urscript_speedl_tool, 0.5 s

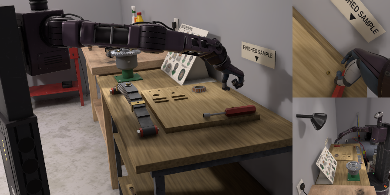R 303 416 1309, 0 100 0, 95 0 32, 14, tips 14 21 91, 14 58 92, 5 37 63, -8 34 55, -17 33 50. Base. Camera 514, -2 31 95, 100 7 0

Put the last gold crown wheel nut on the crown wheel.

speedl(in_tool([0.009, 0.002, 0.065, 0.00, 0.00, 0.00]), a=5)
rq_move(210)
set_thumb([0.000, 0.000, 0.000])
set_index([0.000, 0.000, 0.000])
set_middle([0.000, 0.000, 0.000])
set_ring([0.000, 0.000, 0.000])
set_little([0.000, 0.000, 0.000])
set_base([0.000, 0.000, 0.000])
